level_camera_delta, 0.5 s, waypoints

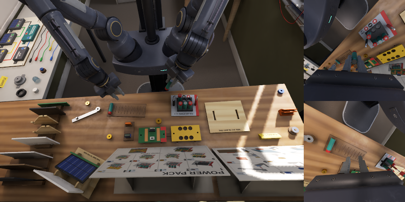R -239 690 431, 29 96 -1, 82 -25 51, 25. L 14 622 441, -37 93 1, 60 25 -76, 17. Base. Camera 1659, -10 87 49, 99 11 0

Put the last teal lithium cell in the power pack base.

R430534493511565530500 L559519499484574464483
